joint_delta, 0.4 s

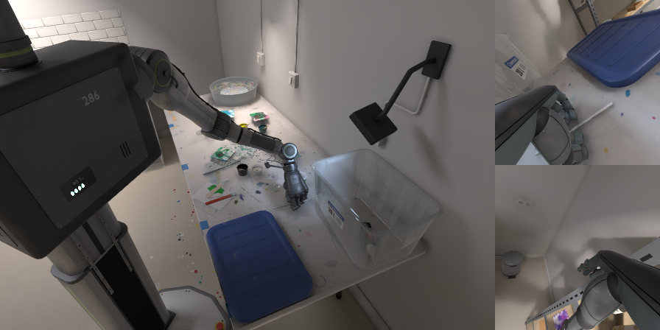R joints 43 94 134 -87 93 -124, 448 -408 684, 0 0 -100, 100 0 0, 114, tips 18 -13 147, 25 124 148, 5 125 149, -15 125 145, -33 123 122. L joints -4 42 63 88 -61 -92, 390 576 -4, 0 0 -100, -61 79 0, 11, tips 20 -35 128, 21 -76 129, 7 -52 89, -12 -48 79, -26 -46 71. Torso joints 924. Camera 624 -282 903, -36 71 -60, 91 41 -7

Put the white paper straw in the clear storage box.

R503498500500503501500l500500500 L498500501499501501493t500495500i500504501m500500500r500500500l501501500
